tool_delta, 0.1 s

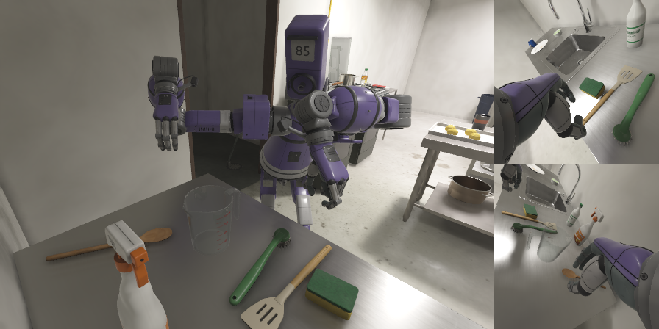R -204 274 680, 1 100 -5, 15 -5 -99, 33, tips 16 26 123, 21 72 125, 4 76 125, -12 76 122. L 177 345 502, -8 100 4, -45 -7 89, 18, tips 17 -23 107, 17 -69 108, 7 -44 74, -11 -40 66. Camera 500, 1 45 90, 100 -2 0

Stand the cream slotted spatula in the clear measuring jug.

R499503500499500497507t499492501i500504500m500500500r500500500 L506481526501499489497t500499500i500499500m499500500r501500500
